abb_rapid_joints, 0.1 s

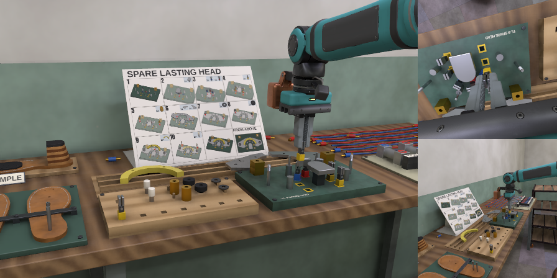R joints 62 3 98 1 80 -8, 350 -550 108, 1 1 -100, 82 58 1, 10. Base. Camera 348 402 379, 22 -93 -28, -97 -24 2
MoveAbsJ [62.4,2.5,97.8,0.6,79.7,-7.8], vmax, fine, tool0;
g_MoveTo 10.1;
Set_base [0.0,0.0,0.0];

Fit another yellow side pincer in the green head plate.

MoveAbsJ [62.7,3.0,100.7,0.2,76.3,-8.1], vmax, fine, tool0;
g_MoveTo 0.0;
Set_base [0.0,-0.1,0.0];
